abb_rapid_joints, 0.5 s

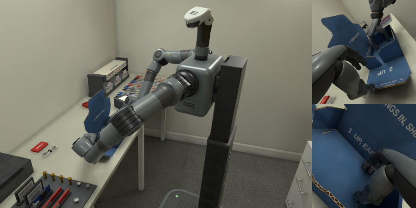R joints 84 27 -126 89 19 -32 114, 549 34 18, -1 0 -100, 91 42 -1, 56, tips 15 13 123, 27 87 124, 6 83 124, -16 87 121. L joints 30 82 -78 90 11 37 45, 500 309 77, 22 -35 -91, -47 78 -41, 51, tips 21 -18 123, 27 -86 125, 6 -86 124, -16 -86 121. Torso joints 713. Base. Camera -250 1109 865, 39 -81 -45, -90 -44 2
T_ROB_R: MoveAbsJ [83.9,27.4,-126.1,89.3,18.9,-32.2,114.5], vmax, fine, tool0;
T_ROB_R: g_MoveTo 56.0;
T_ROB_R: Set_thumb [15.4,12.6,123.3];
T_ROB_R: Set_index [27.3,87.3,124.0];
T_ROB_R: Set_middle [5.6,83.0,123.5];
T_ROB_R: Set_ring [-16.1,86.6,121.3];
T_ROB_L: MoveAbsJ [30.0,82.3,-78.3,89.8,11.2,37.3,44.7], vmax, fine, tool0;
T_ROB_L: g_MoveTo 50.8;
T_ROB_L: Set_thumb [20.7,-18.4,122.9];
T_ROB_L: Set_index [27.1,-85.7,124.8];
T_ROB_L: Set_middle [5.6,-85.8,124.5];
T_ROB_L: Set_ring [-16.1,-85.7,121.1];
Set_torso [712.8];
Set_base [0.0,0.0,0.0];

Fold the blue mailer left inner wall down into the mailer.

T_ROB_R: MoveAbsJ [82.0,26.4,-126.4,87.4,18.3,-31.7,114.6], vmax, fine, tool0;
T_ROB_R: g_MoveTo 60.3;
T_ROB_R: Set_thumb [17.2,8.8,123.9];
T_ROB_R: Set_index [27.3,85.6,124.3];
T_ROB_R: Set_middle [5.6,85.8,124.7];
T_ROB_R: Set_ring [-16.2,86.5,121.3];
T_ROB_L: MoveAbsJ [29.7,76.3,-81.1,81.3,14.1,41.2,40.6], vmax, fine, tool0;
T_ROB_L: g_MoveTo 61.0;
T_ROB_L: Set_thumb [17.0,-7.8,123.5];
T_ROB_L: Set_index [27.1,-86.2,124.7];
T_ROB_L: Set_ring [-16.1,-86.2,121.2];
Set_torso [710.2];
